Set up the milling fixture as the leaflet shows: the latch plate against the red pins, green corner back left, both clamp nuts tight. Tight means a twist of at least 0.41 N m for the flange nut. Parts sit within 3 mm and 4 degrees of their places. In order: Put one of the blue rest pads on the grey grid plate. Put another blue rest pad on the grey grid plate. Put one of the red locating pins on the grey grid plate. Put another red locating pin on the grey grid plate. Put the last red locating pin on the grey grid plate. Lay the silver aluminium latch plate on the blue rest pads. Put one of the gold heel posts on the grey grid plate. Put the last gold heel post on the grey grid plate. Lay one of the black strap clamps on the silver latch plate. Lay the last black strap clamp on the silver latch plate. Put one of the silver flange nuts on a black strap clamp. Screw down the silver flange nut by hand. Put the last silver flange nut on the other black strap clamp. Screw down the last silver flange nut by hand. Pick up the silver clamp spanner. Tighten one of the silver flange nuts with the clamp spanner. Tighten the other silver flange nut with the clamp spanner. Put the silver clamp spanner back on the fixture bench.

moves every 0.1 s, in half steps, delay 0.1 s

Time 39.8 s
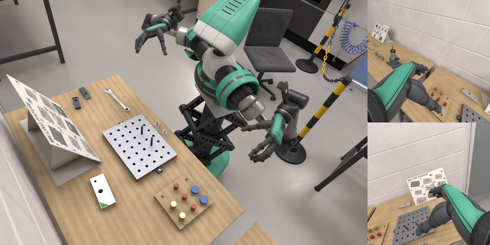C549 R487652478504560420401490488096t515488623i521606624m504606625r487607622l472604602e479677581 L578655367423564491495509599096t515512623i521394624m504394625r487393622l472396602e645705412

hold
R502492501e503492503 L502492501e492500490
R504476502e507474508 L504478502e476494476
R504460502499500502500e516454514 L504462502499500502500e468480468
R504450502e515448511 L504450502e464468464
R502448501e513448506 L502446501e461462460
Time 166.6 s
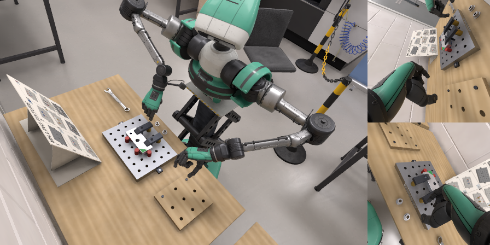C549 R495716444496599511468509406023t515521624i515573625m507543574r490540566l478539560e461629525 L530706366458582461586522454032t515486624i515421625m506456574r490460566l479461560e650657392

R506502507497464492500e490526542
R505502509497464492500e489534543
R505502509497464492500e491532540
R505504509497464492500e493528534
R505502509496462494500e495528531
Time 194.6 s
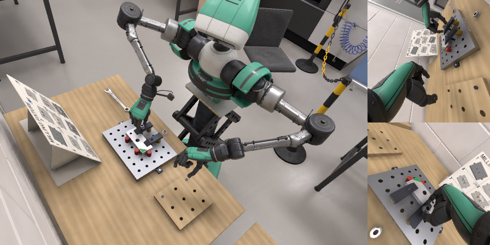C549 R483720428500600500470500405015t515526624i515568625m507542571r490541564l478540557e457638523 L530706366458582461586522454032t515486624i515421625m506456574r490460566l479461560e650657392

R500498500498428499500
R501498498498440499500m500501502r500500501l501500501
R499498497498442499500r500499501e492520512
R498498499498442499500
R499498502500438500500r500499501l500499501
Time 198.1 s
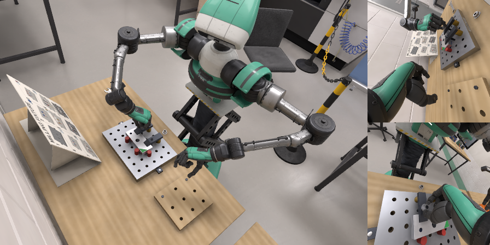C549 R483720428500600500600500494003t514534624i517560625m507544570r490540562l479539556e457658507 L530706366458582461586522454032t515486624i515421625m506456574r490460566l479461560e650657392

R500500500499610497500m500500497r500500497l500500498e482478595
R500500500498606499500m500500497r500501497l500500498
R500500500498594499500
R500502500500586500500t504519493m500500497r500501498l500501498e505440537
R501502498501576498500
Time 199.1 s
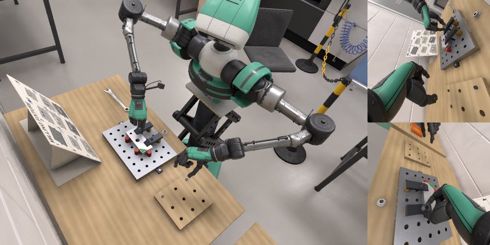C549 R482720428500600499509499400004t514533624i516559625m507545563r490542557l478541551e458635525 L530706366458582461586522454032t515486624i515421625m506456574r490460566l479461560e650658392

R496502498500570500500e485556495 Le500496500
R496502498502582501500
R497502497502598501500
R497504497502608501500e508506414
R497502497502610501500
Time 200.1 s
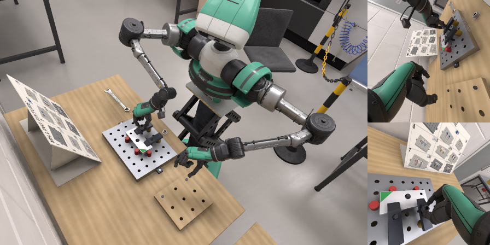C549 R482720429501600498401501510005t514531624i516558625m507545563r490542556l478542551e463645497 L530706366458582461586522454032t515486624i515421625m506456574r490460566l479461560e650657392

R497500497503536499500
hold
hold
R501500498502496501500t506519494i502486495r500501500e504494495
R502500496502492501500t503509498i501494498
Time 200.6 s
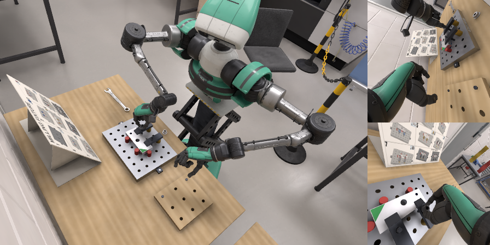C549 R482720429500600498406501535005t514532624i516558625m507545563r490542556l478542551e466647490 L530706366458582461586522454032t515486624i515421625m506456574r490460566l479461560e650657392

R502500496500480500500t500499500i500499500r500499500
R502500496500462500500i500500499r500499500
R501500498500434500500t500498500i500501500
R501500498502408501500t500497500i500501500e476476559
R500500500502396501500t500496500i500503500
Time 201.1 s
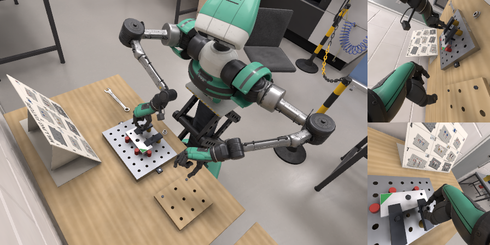C549 R482720428500600499400500496008t514530624i515561625m507545563r490542556l478542551e464644495 L530706365458582461586522454032t515486624i515421625m506456574r490460566l479461560e650657392

R500500500500394500500t501494500i500507500m500499505r500500503l500498504e471484590
R499500502498394499500t501496500i499506500m500499504r500499504l500499503
R499498502498394499500t501499500m499499508r500499507l501498506e482496595
R500498500499398502500l501500503
R502500501499402502500m500501504r500499504l500500503e495498559
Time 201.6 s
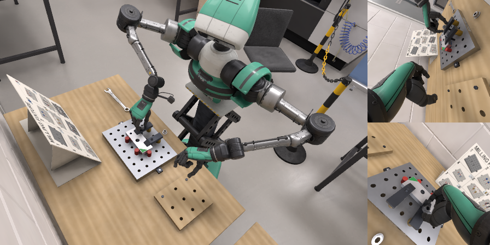C549 R483721428500600500447500415016t514525624i515568626m506543569r490541562l478540556e458640517 L530706366458582461586522454032t515486624i515421625m506456574r490460566l479461560e650657392

R500498500498416499500m500500502r500500502l500500502e503480537
R500498500499432497500m500500502r500500502
R500500500499440497500m500500502r500500502
R499498497498442499500m500500502l501500501e493522510
R498498499500440500500
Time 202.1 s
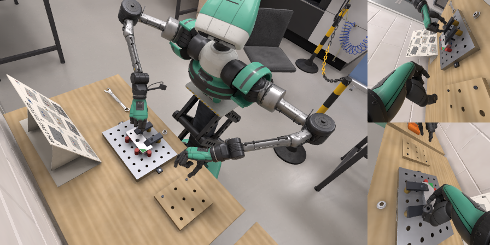C549 R483720428500600499514499401016t515525624i515568626m506543573r490540566l478540558e458637526 L530706366458582461586522454032t515486624i515421625m506456574r490460566l479461560e650657392

R499498502500436500500
R499498502498432499500l500499501
R501500503498422499500
R501500503499408502500
R500500500499398502500e504538432
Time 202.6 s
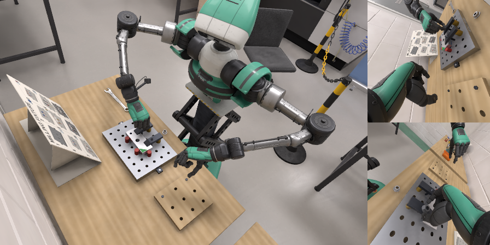C549 R483720429500600499571500430016t515525624i515568626m506543574r490540566l479539560e455651525 L530706366458582461586522454032t515486624i515421625m506456574r490460566l479461560e650657392

R500498500500394500500
R502498501500392500500e519516408
R502502501499392502500
R500500500501394503500e534502406
R499500502501394503500
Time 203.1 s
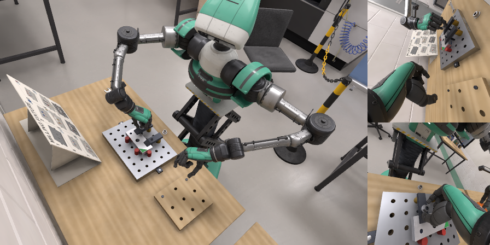C549 R483720429501600498596499529016t515525624i515568626m506543574r490540566l478539560e460659500 L530706365458582461586522454032t515486624i515421625m506456574r490460566l479461560e650657392

R497500501500394504500e541492420
R498500499500396504500
R498498499502428505500
R500500500502470505500
R497500501
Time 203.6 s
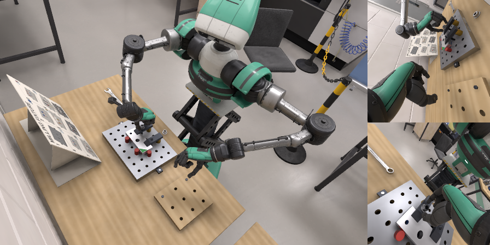C549 R483720429501600499554500584016t515525624i515568626m506543574r490540566l478539560e467658486 L530706365458582461586522454032t515486624i515421625m506456574r490460566l479461560e650657392

hold
hold
R500500500500500500500
Rt500504500i500495500
R498498499500502500500t500505500i500494500
R496498498500506500500i501494500
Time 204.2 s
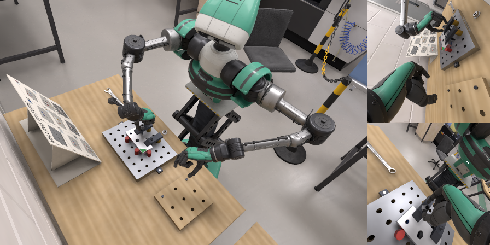C549 R483720429500600499553500585014t515526624i515567626m506543574r490540566l478539560e467658486 L530706365458582461586522454032t515486624i515421625m506456574r490460566l479461560e650657392

R498500499500508500500t500504500i501494500
R500500500500514500500t500504500i501494500
R500500500500522500500t500504500i500499499e493496510
R500500500500540500500t500504500
R498500499500570500500t501505498i501491497r500500499
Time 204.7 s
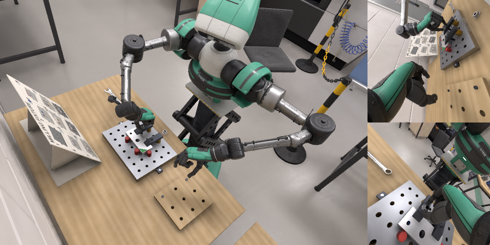C549 R483720429500600499565500576006t514532625i516562626m506543574r490540566l478539560e466658489 L530706366458582461586522454032t515486624i515421625m506456574r490460566l479461560e650657392

R500500500500596500500t502512496i503483495m500500497r500500497l501501498e464504565
R499500502499606497500t503518493i504476492
R498500499499606497500t503519494m500500497r500500497l501500497e464496589
R498500499499606497500t503519493m500500497r500500497l501500498
R497500501500606500500t505519493m500500497l500500498e476484597
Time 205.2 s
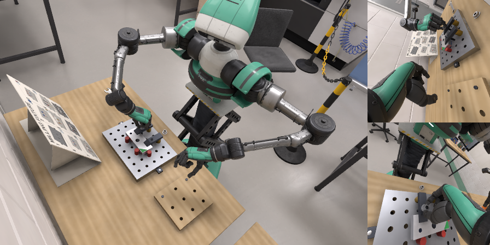C549 R483720428500600499600500507003t513533624i518559626m506543571r490540563l479540557e458659504 L530706366458582461586522454032t515486624i515421625m506456574r490460566l479461560e650657392

R497502501500608500500t505520493m500500497r500500497l500500498
R498502499498604499500e492466582
R498502499498594499500t506519493m500500497r500501497l500501498e499452561
R498504499498584499500e507432534
R498504499500574500500m500500497r500501497l500501498
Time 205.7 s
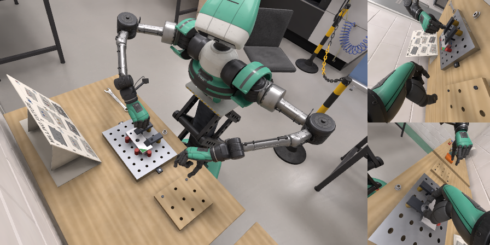C549 R482720428500600500564500423003t513533624i519558626m506543567r490540560l479540554e455651525 L530706366458582461586522454032t515486624i515421625m506456574r490460566l479461560e650657392

R499504502500564500500
R499504502501558498500t505520493i500481492m500501498r500501498l500501498e513454495
R499504502501558498500e504490502
R500504500502566501500e489538504
R498504499502574501500t505521493m500501499r499502499e483556499
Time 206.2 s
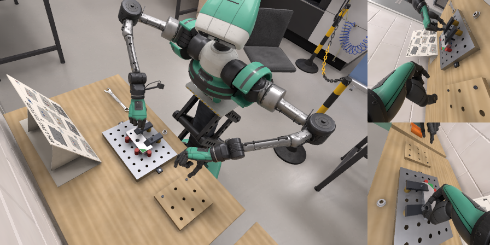C549 R482720428501600499503499400005t515532624i516558625m506544563r490542556l478542551e457640527 L530706366458582461586522454032t515486624i515421625m506456574r490460566l479461560e650657392

R496504500500584500500
R498504499500596500500
R498504499502604501500e507508422
R498504499502606501500
R498502499502608501500t502521493i503483493e524506397
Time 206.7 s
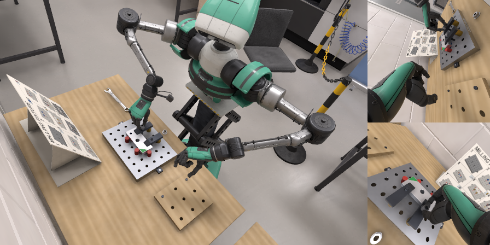C549 R482720429502600499434500425005t517531624i516557625m507545562r490543556l478542551e456646518 L530706366458582461586522454032t515486624i515421625m506456574r490460566l479461560e650657392

R499502497502608501500e530500399
R499502497504606502500
R499502497504606500500e536516415
R501502498503592499500e537496431
R501500498502552501500
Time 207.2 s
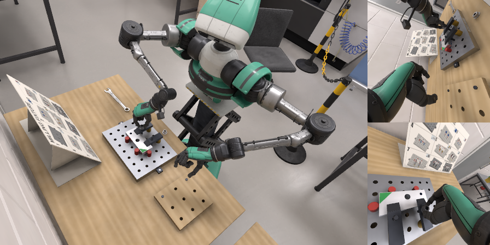C549 R482720429501600498402501521005t513531624i516557625m507545562r490543556l478542551e465647492 L530706366458582461586522454032t515486624i515421625m506456574r490460566l479461560e650657392

Rt507522493
hold
hold
R501500498502496501500t505513496i502489496
R503498497502492501500t500502499i500498499
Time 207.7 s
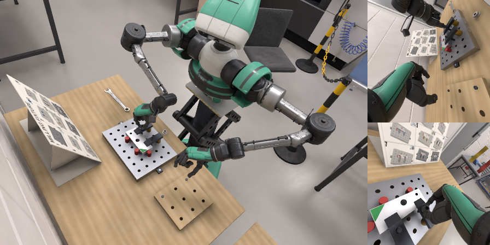C549 R482720429500600498406501535005t513531624i516558625m507545562r490543556l478542551e466647490 L530706366458582461586522454032t515486624i515421625m506456574r490460566l479461560e650657392

R503498497501478498500t499499500i500501500
R502498496501462498500t499498500
R501498498500434500500t500497500i500500499e482480540
R500498500499408502500t500497500i500501499
R502500501499396502500t501494500i500507499m500499503r500498502l500499502e472478577
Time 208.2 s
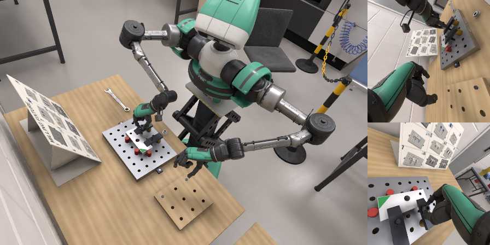C549 R482720428500600499400500496009t513529624i515561625m507545562r490543556l478542551e462643498 L530706365458582461586522454032t515486624i515421625m506456574r490460566l479461560e650657392

R500498500500392500500t501496500i499508500m500499504r500499504l501498503
R500498500500392500500t501498500m500499508r500498507l501497504e474492598
R500500500497394501500t501501500i499502500l501499505
R500500500497398501500t501501500i500499500r500500504e489496583
R501502503500402500500m500500502r500500502l500501503 Le500500500
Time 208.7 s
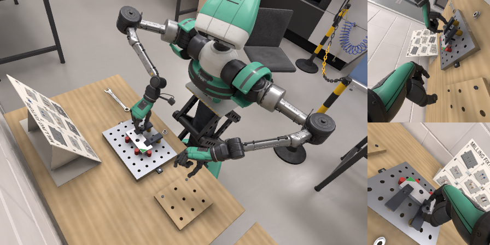C549 R483720428500600500440500420016t514525624i515569625m507543570r490541562l478539556e457641517 L530706366458582461586522454032t515486624i515421625m506456574r490460566l479461560e650657392

R502500501500414500500m500500502r500500502l500500502
R500496500498430499500m500500502
R500502500499438497500m500500502r500500502
R499498497498440499500m499500502r500499501l501500501e493522510
R498498499500438500500
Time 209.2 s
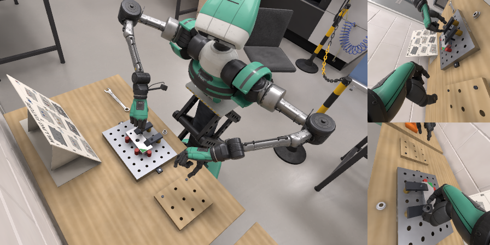C549 R483720428500600500511500401015t515526624i515568625m507543573r490541565l478539559e457638526 L530706366458582461586522454032t515486624i515421625m506456574r490460566l479461560e650657392

R499500502500436500500
R500498500498432499500
R501498503500416500500
R501498503500400500500
R500500500500394500500e506538424
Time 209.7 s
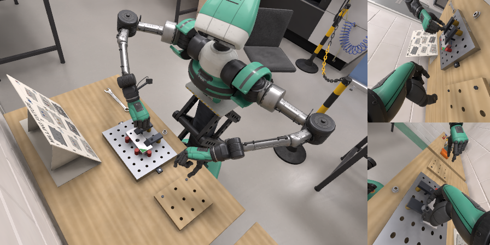C549 R483720429499600499575500434015t515526624i515568625m506543574r490540566l479539560e454655522 L530706366458582461586522454032t515486624i515421625m506456574r490460566l479461560e650657392

R500500500500392500500
R500500500500392500500e522514407
R501500503499392502500
R499500502501392503500e537498409
R500500500500392504500
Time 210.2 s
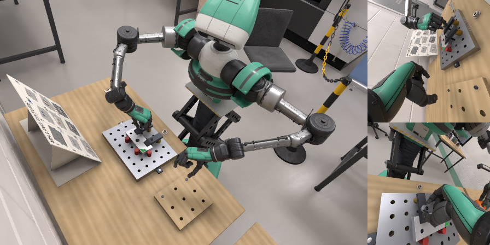C549 R483720429501600498596499526015t515526624i515568625m506543574r490540566l479539560e460659498 L530706365458582461586522454032t515486624i515421625m506456574r490460566l479461560e650657392

R498500499500392504500e542490422
R498500499502400505500
R498498499502436505500
hold
R497500503501496503500
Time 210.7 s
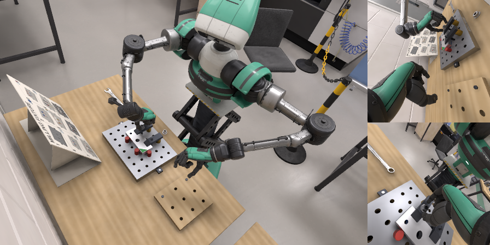C549 R484720429502600499552500586015t515526624i515568625m506543574r490540566l479539560e467658486 L530706365458582461586522454032t515486624i515421625m506456574r490460566l479461560e650657392

R499500502
R500500500
hold
R498500499t500504500i500496500
R496502498500502500500
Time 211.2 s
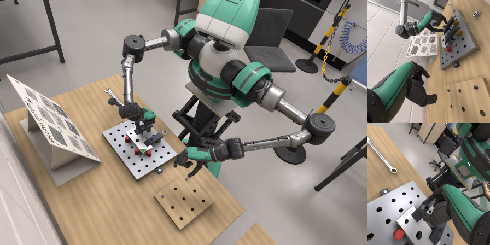C549 R483720429501600499550500586015t515526624i515568625m506543574r490540566l479539560e468658486 L530706365458582461586522454032t515486624i515421625m506456574r490460566l479461560e650657392

R496502498500506500500t500504500i500496500
R498500499500510500500t500504500i500496500
R500500500500516500500i500496500
R502500501500524500500t500504500i500495500
R500500500500546500500t500504500i500499500e485498524
